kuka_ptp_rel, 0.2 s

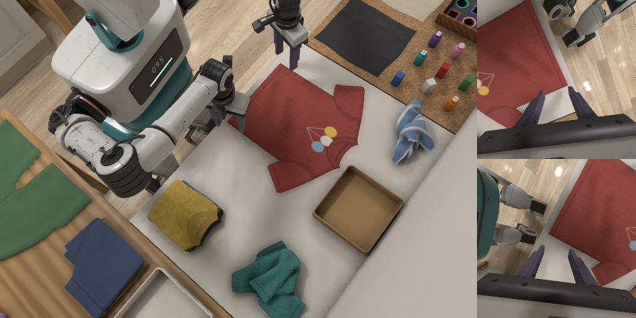R joints 119 11 -102 108 -64 77 -11, 336 13 72, 0 0 -100, 98 21 0, 62. L joints 134 63 -123 121 -70 87 -62, 370 283 79, 1 0 -100, -91 42 0, 61. Torso joints 220. Base. Camera 692 -330 1065, -26 25 -93, 85 52 -10

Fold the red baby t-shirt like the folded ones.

R: PTP_REL {A1 0.22, A2 -2.32, A3 -0.67, A4 -0.10, A5 0.29, A6 -1.86, A7 8.20}
R: GRIP(55.5)
L: PTP_REL {A1 -0.20, A2 1.58, A3 -0.83, A4 1.82, A5 -0.95, A6 -0.41, A7 6.21}
L: GRIP(55.9)
